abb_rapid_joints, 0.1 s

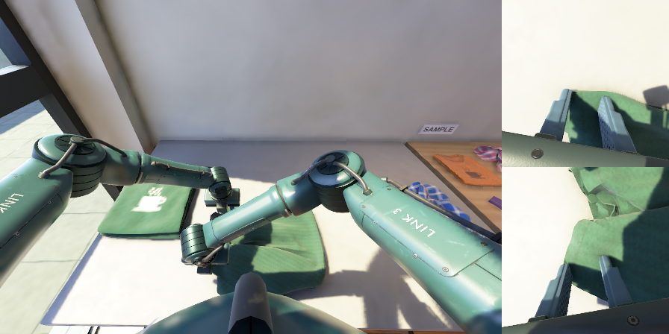R joints 78 -12 -121 84 -115 65 109, 355 112 823, 23 0 -97, -1 -100 -1, 33. L joints 84 15 -123 75 77 -48 -109, 539 90 823, 25 0 -97, 0 -100 1, 33. Torso joints 468. Base. Head 0 41. Camera 113 0 1404, 75 0 -66, 0 -100 0
T_ROB_R: MoveAbsJ [78.1,-11.7,-120.6,84.5,-115.0,64.7,109.1], vmax, fine, tool0;
T_ROB_R: g_MoveTo 33.4;
T_ROB_L: MoveAbsJ [83.6,15.2,-123.4,74.8,76.8,-48.4,-108.9], vmax, fine, tool0;
T_ROB_L: g_MoveTo 32.6;
Set_torso [468.2];
Set_base [0.0,0.0,0.0];
Set_head [0.0,41.4];

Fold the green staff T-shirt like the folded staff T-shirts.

T_ROB_R: MoveAbsJ [77.6,-11.8,-120.9,84.0,-115.3,64.4,109.1], vmax, fine, tool0;
T_ROB_L: MoveAbsJ [83.5,15.2,-123.4,74.7,76.8,-48.3,-109.0], vmax, fine, tool0;
Set_base [0.1,-0.2,0.0];
